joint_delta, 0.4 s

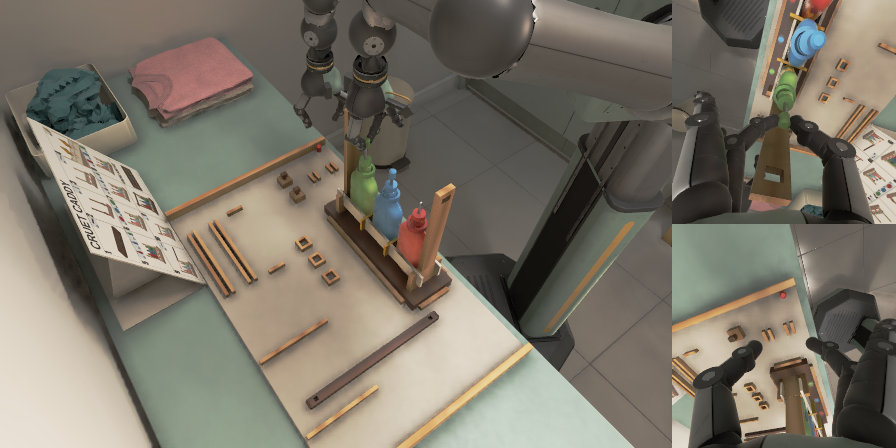R joints 97 32 -118 93 -64 4 -45, 551 -196 155, 1 1 -100, -96 -28 -1, 51, tips 0 -35 145, 23 100 132, 0 34 147, -23 102 129. L joints 112 13 -112 106 -67 16 49, 470 13 277, 0 -2 -100, 69 72 -1, 8, tips 0 14 145, 23 -84 143, 0 -12 147, -23 -78 145. Torso joints 843. Base. Camera 569 718 949, -3 -60 -80, -100 7 -1

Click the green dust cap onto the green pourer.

R500500500500500500500501t500500500i500503497m500501500r500500500 L489498495497505489499492t500492496i500495497m500514494r500500500 B500500500
